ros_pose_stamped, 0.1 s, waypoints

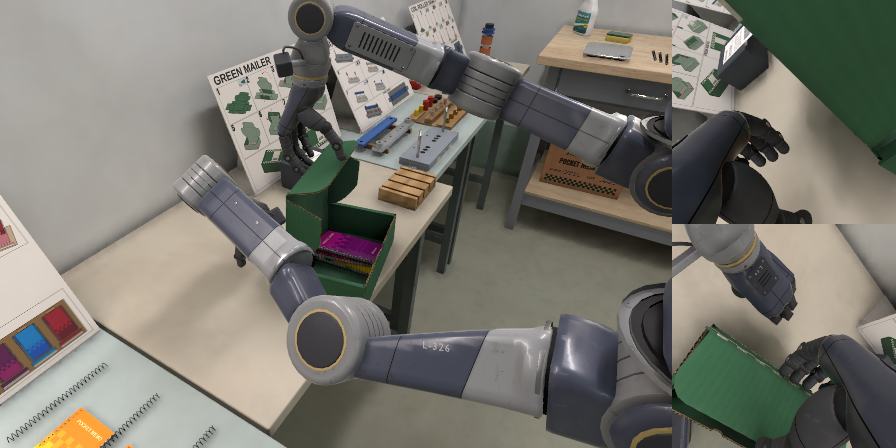R 591 -66 1035, -53 -11 -84, 83 17 -54, 65, tips 15 7 124, 21 86 125, 4 87 126, -12 87 121, -27 85 109. L 688 33 867, 14 2 -99, -19 98 -1, 60, tips 15 -9 125, 21 -84 125, 4 -84 125, -13 -85 122, -27 -87 109. Base. Camera 211 515 1402, 42 -69 -59, -86 -52 0
right_pose: {position: {x: 0.5907, y: -0.0656, z: 1.0347}, orientation: {x: -0.608, y: -0.743, z: 0.218, w: 0.177}}
right_gripper: {position: 0.0651}
right_thumb: {thumb_x: 0.0149, thumb_y: 0.0067, thumb_z: 0.1244}
right_index: {index_x: 0.0208, index_y: 0.0863, index_z: 0.1253}
right_middle: {middle_x: 0.0041, middle_y: 0.0872, middle_z: 0.1256}
right_ring: {ring_x: -0.0122, ring_y: 0.0868, ring_z: 0.1214}
right_little: {little_x: -0.0273, little_y: 0.0846, little_z: 0.1091}
left_pose: {position: {x: 0.6883, y: 0.0326, z: 0.8669}, orientation: {x: -0.093, y: 0.993, z: 0.002, w: 0.071}}
left_gripper: {position: 0.0601}
left_thumb: {thumb_x: 0.0152, thumb_y: -0.0091, thumb_z: 0.1245}
left_index: {index_x: 0.0207, index_y: -0.0842, index_z: 0.1253}
left_middle: {middle_x: 0.0038, middle_y: -0.0842, middle_z: 0.1250}
left_ring: {ring_x: -0.0125, ring_y: -0.0854, ring_z: 0.1218}
left_little: {little_x: -0.0274, little_y: -0.0869, little_z: 0.1093}
base: {forward: 0.0000, left: 0.0000, turn_left: 0.000}

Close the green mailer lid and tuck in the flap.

right_pose: {position: {x: 0.5982, y: -0.0680, z: 1.0363}, orientation: {x: -0.606, y: -0.742, z: 0.221, w: 0.182}}
right_gripper: {position: 0.0627}
right_thumb: {thumb_x: 0.0149, thumb_y: 0.0114, thumb_z: 0.1244}
right_index: {index_x: 0.0208, index_y: 0.0864, index_z: 0.1256}
right_middle: {middle_x: 0.0041, middle_y: 0.0851, middle_z: 0.1256}
right_ring: {ring_x: -0.0122, ring_y: 0.0835, ring_z: 0.1214}
right_little: {little_x: -0.0272, little_y: 0.0855, little_z: 0.1095}
left_pose: {position: {x: 0.6887, y: 0.0319, z: 0.8669}, orientation: {x: -0.093, y: 0.993, z: 0.002, w: 0.070}}
left_gripper: {position: 0.0599}
left_thumb: {thumb_x: 0.0153, thumb_y: -0.0091, thumb_z: 0.1246}
left_index: {index_x: 0.0207, index_y: -0.0844, index_z: 0.1253}
left_middle: {middle_x: 0.0035, middle_y: -0.0848, middle_z: 0.1250}
left_ring: {ring_x: -0.0125, ring_y: -0.0852, ring_z: 0.1218}
left_little: {little_x: -0.0274, little_y: -0.0876, little_z: 0.1093}
base: {forward: 0.0000, left: 0.0002, turn_left: 0.001}
